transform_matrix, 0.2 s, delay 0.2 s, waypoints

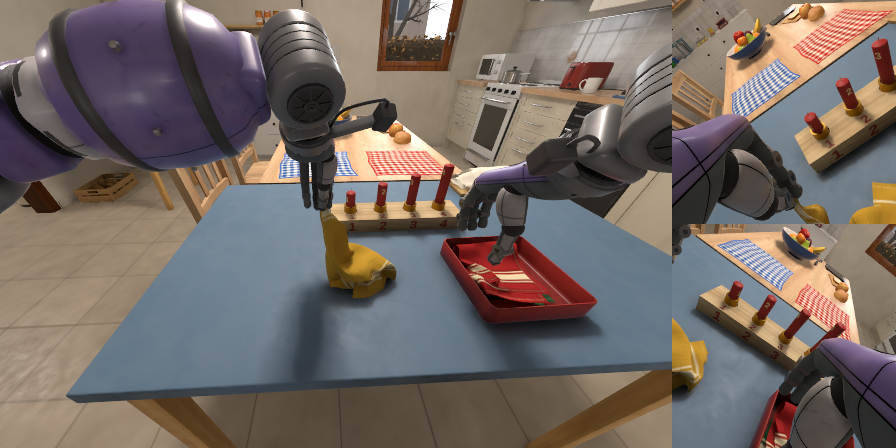R 494 -231 123, 1 0 -100, 100 0 1, 60, tips 15 9 125, 21 84 126, 4 84 126, -12 85 122. L 592 0 134, 2 0 -100, -100 0 -2, 0, tips 13 -45 124, 24 -49 125, 4 -48 126, -13 -47 122. Base. Camera 235 -4 337, 82 -4 -57, -5 -100 0
right matrix: -0.001 1.000 0.009 0.494 1.000 0.001 0.001 -0.231 0.001 0.009 -1.000 0.123; gripper: 0.060; thumb: 0.015 0.009 0.125; index: 0.021 0.084 0.126; middle: 0.004 0.084 0.126; ring: -0.012 0.085 0.122
left matrix: 0.003 -1.000 0.015 0.592 -1.000 -0.003 0.002 0.000 -0.002 -0.015 -1.000 0.134; gripper: 0.000; thumb: 0.013 -0.045 0.124; index: 0.024 -0.049 0.125; middle: 0.004 -0.048 0.126; ring: -0.013 -0.047 0.122
base: 0.000 0.000 0.000

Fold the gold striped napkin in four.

right matrix: -0.012 1.000 0.012 0.494 1.000 0.012 -0.002 -0.231 -0.002 0.012 -1.000 0.123; index: 0.022 0.084 0.126; middle: 0.004 0.084 0.125
left matrix: 0.004 -1.000 0.017 0.599 -1.000 -0.004 0.002 0.010 -0.002 -0.017 -1.000 0.128; thumb: 0.017 -0.061 0.118; index: 0.019 -0.037 0.120; middle: 0.005 -0.041 0.123; ring: -0.013 -0.048 0.122
base: 0.001 0.000 0.000
